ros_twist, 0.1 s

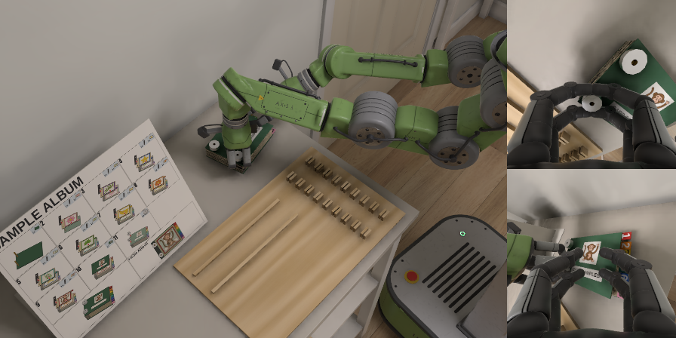R 577 424 71, 33 77 -54, 50 -63 -60, 22, tips 18 -19 147, 18 19 146, -18 19 146, -18 -19 146. L 517 529 36, 0 0 -100, 86 -51 -1, 0, tips 18 6 129, 18 -4 129, -18 -5 129, -18 5 129. Base. Camera -231 1064 1236, 47 -37 -80, -63 -78 -1

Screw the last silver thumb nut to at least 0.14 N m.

right_twist: {linear: {x: 0.000, y: 0.000, z: 0.000}, angular: {x: 0.00, y: 0.00, z: 0.00}}
right_gripper: {position: 0.022}
right_thumb: {thumb_x: 0.000, thumb_y: 0.000, thumb_z: 0.000}
right_index: {index_x: 0.000, index_y: 0.000, index_z: 0.000}
right_middle: {middle_x: 0.000, middle_y: 0.000, middle_z: 0.000}
right_ring: {ring_x: 0.000, ring_y: 0.000, ring_z: 0.000}
left_twist: {linear: {x: 0.000, y: 0.000, z: 0.000}, angular: {x: 0.00, y: 0.00, z: 0.00}}
left_gripper: {position: 0.000}
left_thumb: {thumb_x: 0.000, thumb_y: -0.010, thumb_z: -0.001}
left_index: {index_x: 0.000, index_y: 0.009, index_z: -0.003}
left_middle: {middle_x: 0.000, middle_y: 0.000, middle_z: 0.000}
left_ring: {ring_x: 0.000, ring_y: 0.000, ring_z: 0.000}
cmd_vel: {linear: {x: 0.000, y: 0.000}, angular: {z: 0.00}}
